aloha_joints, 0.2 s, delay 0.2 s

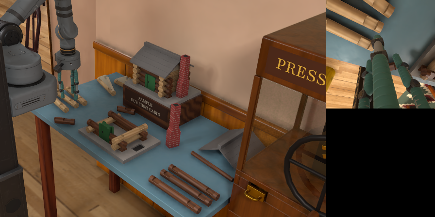R joints -81 76 46 129 -9 6 -56, 370 173 91, 0 -1 -100, 92 -40 1, 54. Torso joints 862. Base. Camera -585 -1221 997, 65 57 -50, 69 -73 7
[-1.407, 1.333, 0.794, 2.255, -0.159, 0.108, -0.986, 0.42, 0.862, 0.000, 0.000, 0.000]

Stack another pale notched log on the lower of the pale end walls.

[-1.484, 1.152, 0.939, 2.110, -0.037, 0.107, -1.107, 0.42, 0.867, 0.000, 0.000, 0.000]
